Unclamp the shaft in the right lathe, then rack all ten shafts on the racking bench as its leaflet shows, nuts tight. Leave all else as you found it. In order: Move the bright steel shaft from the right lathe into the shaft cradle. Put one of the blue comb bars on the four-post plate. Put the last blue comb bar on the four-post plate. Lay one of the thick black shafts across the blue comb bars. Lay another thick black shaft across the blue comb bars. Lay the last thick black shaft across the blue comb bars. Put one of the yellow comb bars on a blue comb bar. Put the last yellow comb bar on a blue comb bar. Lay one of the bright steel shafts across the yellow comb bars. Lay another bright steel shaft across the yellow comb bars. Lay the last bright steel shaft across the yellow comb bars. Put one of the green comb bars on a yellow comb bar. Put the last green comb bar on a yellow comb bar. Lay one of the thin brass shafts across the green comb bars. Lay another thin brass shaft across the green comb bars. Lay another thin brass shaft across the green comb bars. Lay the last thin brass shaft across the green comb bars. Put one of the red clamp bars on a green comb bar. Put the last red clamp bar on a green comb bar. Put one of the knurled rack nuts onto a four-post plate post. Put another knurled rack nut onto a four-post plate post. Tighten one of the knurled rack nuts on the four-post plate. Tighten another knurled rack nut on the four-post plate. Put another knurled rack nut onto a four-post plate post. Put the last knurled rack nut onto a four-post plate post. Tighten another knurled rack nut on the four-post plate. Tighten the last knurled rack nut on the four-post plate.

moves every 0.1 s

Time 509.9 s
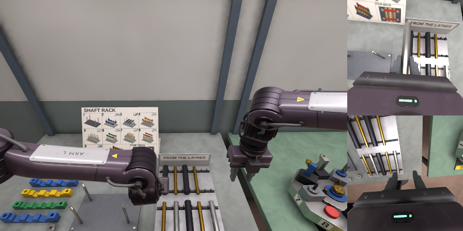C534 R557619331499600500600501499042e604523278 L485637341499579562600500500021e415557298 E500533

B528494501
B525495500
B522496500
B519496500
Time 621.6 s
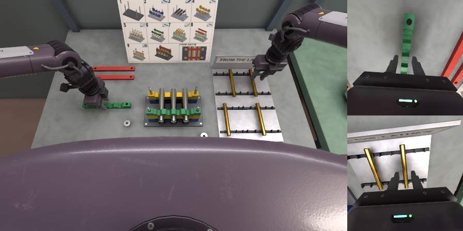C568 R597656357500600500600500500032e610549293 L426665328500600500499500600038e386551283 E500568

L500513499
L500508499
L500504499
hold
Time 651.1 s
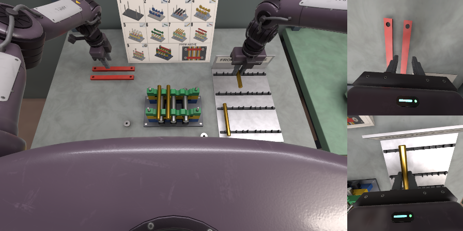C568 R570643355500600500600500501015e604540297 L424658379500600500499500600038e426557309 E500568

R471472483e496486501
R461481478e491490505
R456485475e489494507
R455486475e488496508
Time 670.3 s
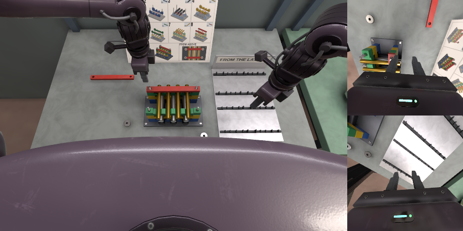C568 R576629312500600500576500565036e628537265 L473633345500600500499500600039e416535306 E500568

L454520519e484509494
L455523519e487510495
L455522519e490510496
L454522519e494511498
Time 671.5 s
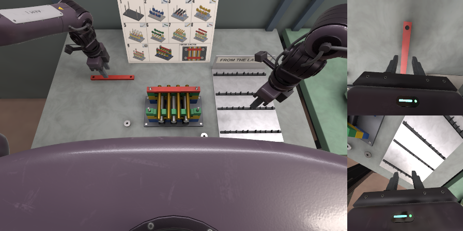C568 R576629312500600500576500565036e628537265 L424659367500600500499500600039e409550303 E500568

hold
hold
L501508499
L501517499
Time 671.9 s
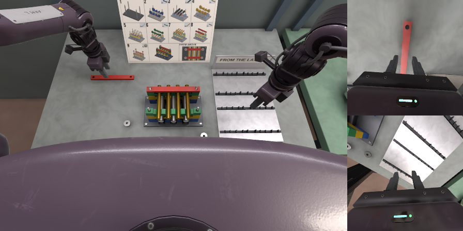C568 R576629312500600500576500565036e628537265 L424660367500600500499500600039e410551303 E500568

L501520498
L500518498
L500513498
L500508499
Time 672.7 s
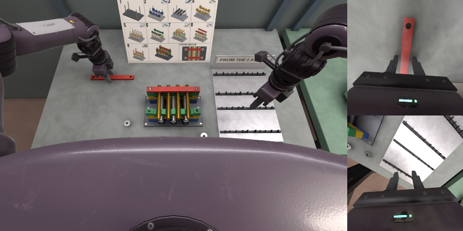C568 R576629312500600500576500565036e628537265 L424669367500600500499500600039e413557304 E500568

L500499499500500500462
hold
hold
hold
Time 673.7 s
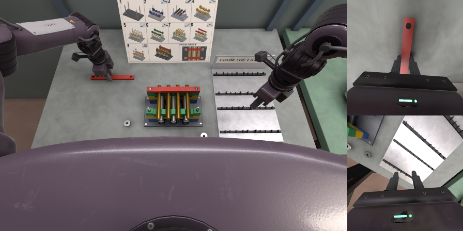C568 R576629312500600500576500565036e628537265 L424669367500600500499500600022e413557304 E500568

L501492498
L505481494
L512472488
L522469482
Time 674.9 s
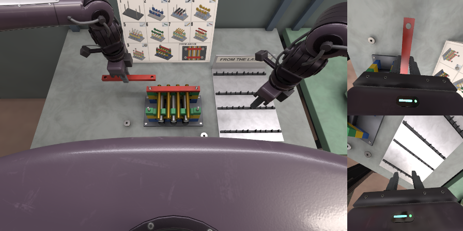C568 R576628312500600500576500565036e628537265 L457635342500600501499499600022e403538299 E500568

L536482471
L538490471e516496510
L540496470e525489513
L540499469e527490513
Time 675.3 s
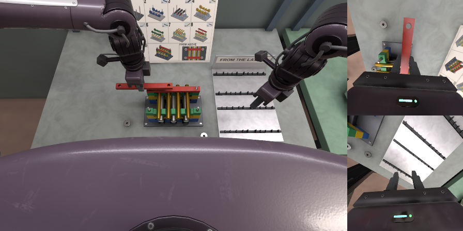C568 R576629312500600500576500565036e628537265 L474632329499600501499499600022e410535303 E500568

L539499468e528499513
L540499468e528503513
L539500469e531505513
L537502470e535498511
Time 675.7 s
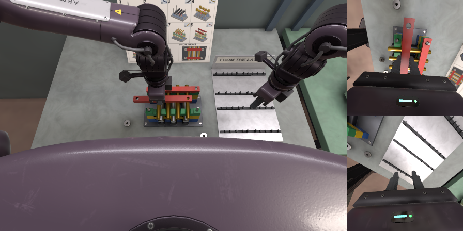C568 R576629312500600500576500565036e628537265 L492633316499600500499500600022e423535308 E500568

L533503473e536493508
L520501483e522495504
hold
L498499499
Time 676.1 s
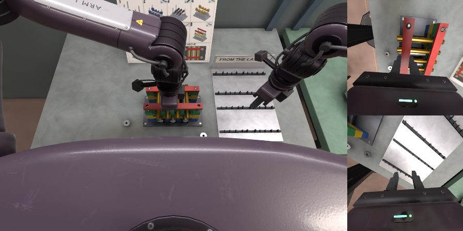C568 R576629312500600500576500565036e627537266 L499633311500600500499500600022e432533311 E500568

hold
hold
hold
L500500499
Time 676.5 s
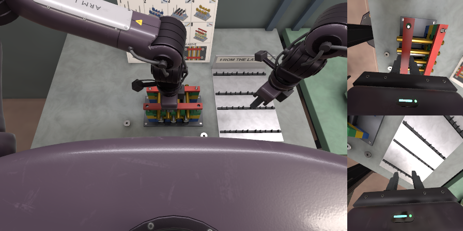C568 R576629312500600500576500565036e628537265 L499633311500600500499500600022e432533310 E500568

L500502500
L499504500
L499504499
L499504499
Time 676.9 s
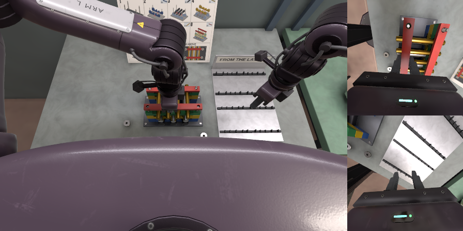C568 R576629312500600500576500565036e628537265 L499635311500600500499500600022e433534311 E500568

L499504499
L499504499
L499504499
L499504499
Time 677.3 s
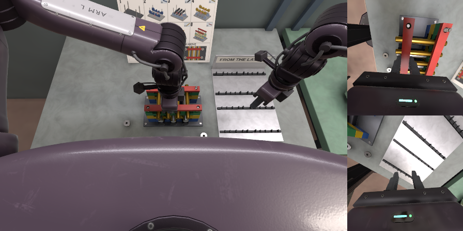C568 R576629312500600500576500565036e628537265 L499637311500600500499500600022e433536311 E500568

L499505499
L499505499
L499504498
L499504499
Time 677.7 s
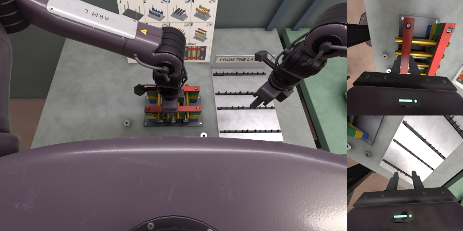C568 R576629312500600500576500565036e628537265 L499640311500600500499500600022e433537311 E500568

L499505499
L499503499
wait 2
R499499499500500500508 L499500499500500500521
hold
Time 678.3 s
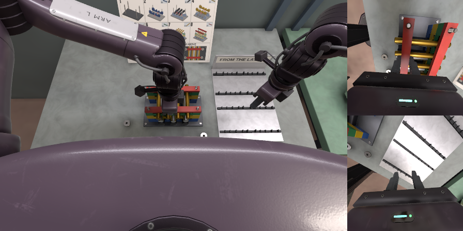C568 R576629312500600500576500565036e628537266 L499641311500600500499500600022e434538312 E500568

hold
hold
hold
hold
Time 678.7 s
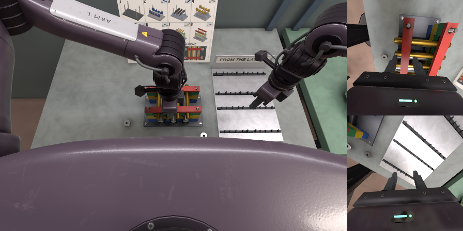C568 R576629312500600500576500565044e628537265 L499641311500600500499500600043e434538312 E500568

R491505494500498500500 L494493498500499499500
R475516487500496500500 L485481497500497499500
R463524481500494499500 L472477497500494500500
R460526480500493500500 L459483495500492500500e463488487
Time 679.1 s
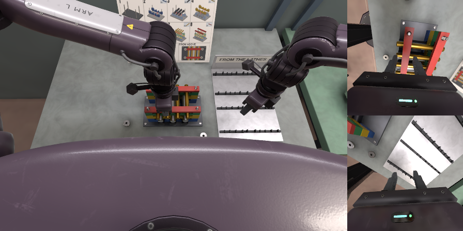C568 R567635308500600500572500569044e624537273 L493635310500600500494500600043e425535309 E500568

R460526480500493500500e480511534 L452493495500491500500e457492483
R461526480501493500500e476516535 L452502495500490500500e459500481
R462526480501493500500 L456513494499491500500e462508481
R462525481500493501500 L461525495500492500500e470514484
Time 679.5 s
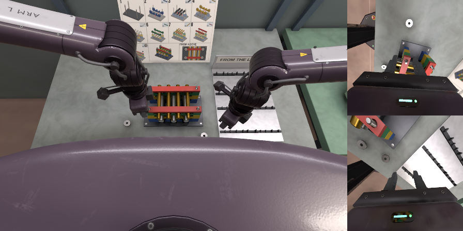C568 R551647300501600500564499576044e614542289 L473636309501600500480500598043e407534301 E500568

R462526481500493501500 L464533495500492501500
R463527481500494500500 L465535496500493501500
R472520485500495500500 L467535496500493500500e475525482
R487509492 L467535496500493500500e475527480
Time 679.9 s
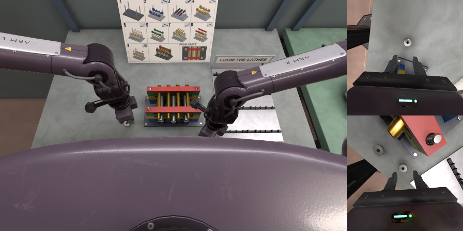C568 R536658292501600500557500582044e598551302 L458651307500600500469500595043e396543294 E500568

L475526496501495500500
L489512497501498500500
hold
hold
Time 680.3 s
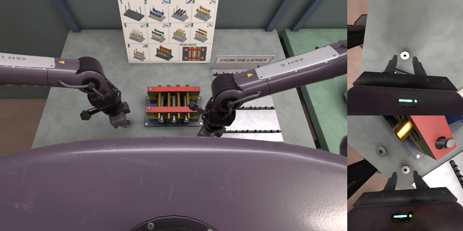C568 R535659292500600500557500582044e598552302 L451659306500600500465500594043e392549289 E500568

hold
hold
R500508499 L501508499
R500517499 L502516499e505513504
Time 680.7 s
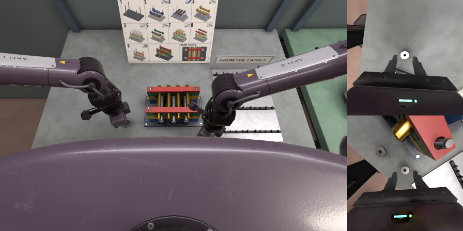C568 R535661292500600500557500582044e598553302 L452660306500600500465500594043e392549290 E500568

R500520499 L502519499e504518502
R500518500 L501518500e501516500
R500513499 L500513499
R501509499 L500508499
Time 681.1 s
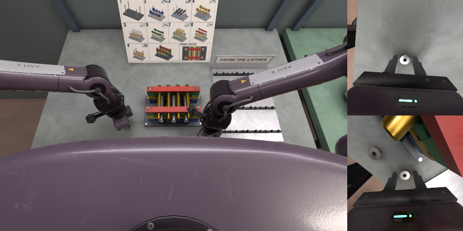C568 R535668292500600500557500582044e596557302 L452668306500600500465500594043e393555290 E500568

L501504499
R500501499 L501501499
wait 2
R500499499500500500478 L500499499500500500480
hold
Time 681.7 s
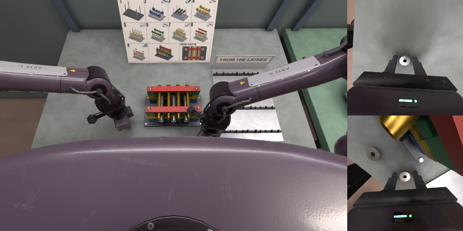C568 R535669292500600500557500582044e596558302 L452669306500600500465500594043e393556290 E500568

hold
hold
hold
hold
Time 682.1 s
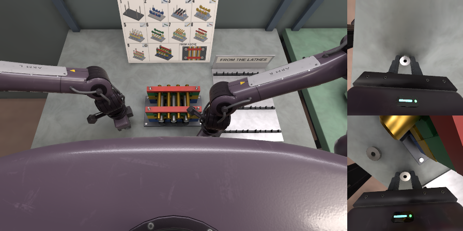C568 R535669292500600500557500582029e596558303 L452669306500600500465500594029e393556290 E500568

hold
R501497499 L500497499500500500492
R500492500501499500492 L501492499500499500500
R499479502501494500500 L504483502500496500500
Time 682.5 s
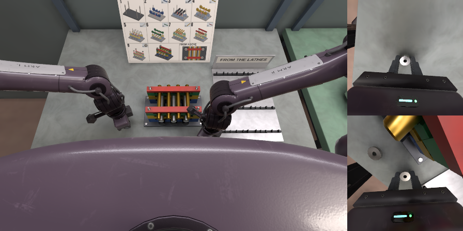C568 R535666292500600501555499583029e596557302 L452666306500600500464500593029e393555290 E500568

R498466503500487500500 L507475506500493500500
R497457507500478500500 L511472510500488500500
R495453511500469500500 L515473514500484500500
R494452513500464499500 L518474515500482500500e513490513
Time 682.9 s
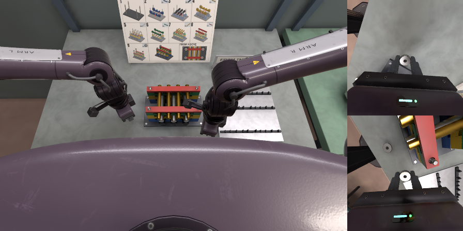C568 R533647297500600501520499598029e598545303 L457655312500600500446500584029e394551292 E500568

R493453513500462499500 L517475516500482501500e514490514
R492460514499459500500 L517475516500482500500e513491512
R492468515499455500500e495472497 L517475515500481500500
R491475517500453500500e491476499 L517475515500481500500
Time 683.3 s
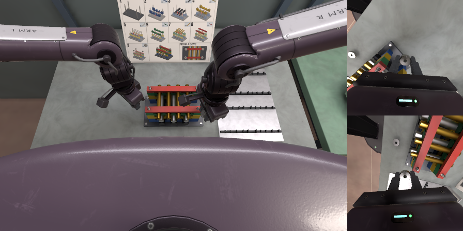C568 R529631303500600500457500590029e596530301 L465644319500600500425500566029e400547297 E500568

R491480517501452500500e490481500 L517474516500482500500e516486512
R491483517500452500500e490484501 L517475516500482500500e520477511
R492485516500457500500e490486500 L517475515500482500500e521473511
R496491509501474500500 L517475515500482500500e520477509
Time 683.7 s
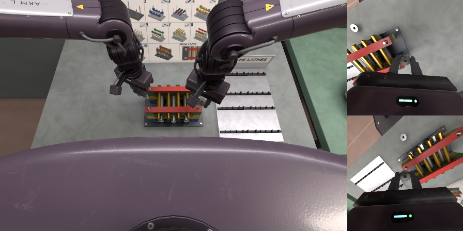C568 R526624311500600500411500545029e592523301 L472633326500600500409500542029e407538301 E500568

R499497501501491500500 L517475515500482500500e521479508
L517477515500482500500e519483507
L515480513500484500500e516490506
L509488508501490500500
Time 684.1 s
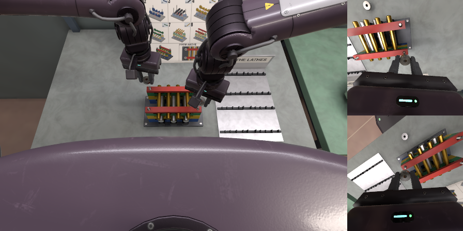C568 R525624311500600501409499542029e591522301 L479624333500600500402500518029e415531304 E500568

R500499499
hold
hold
L500499498
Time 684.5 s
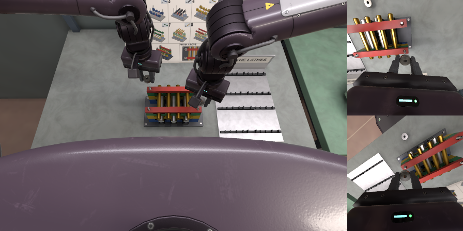C568 R526624311500600501409499542029e591522301 L479624333500600500402500517029e415531304 E500568

hold
R500506499 L500505499
R500516499 L500516499
R500521500 L500521499
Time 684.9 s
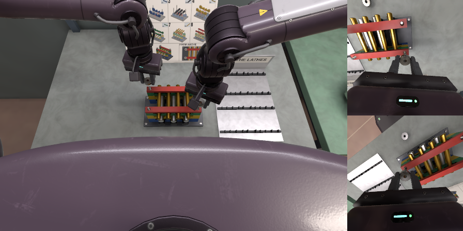C568 R526629311500600501409500542029e590524302 L479629333500600500402500517029e416533305 E500568

R499518500 L500517499
R500512499500500500500 L500511499500500500500
R500505498 L500506499
R500502498 L500502498
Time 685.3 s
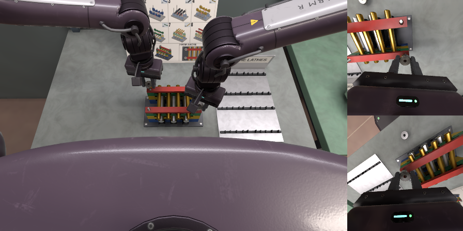C568 R525634311500600501409500542029e589527304 L479633333500600500402500517029e417536306 E500568

L500500498
hold
hold
hold
R500500499499500500500 L500500499
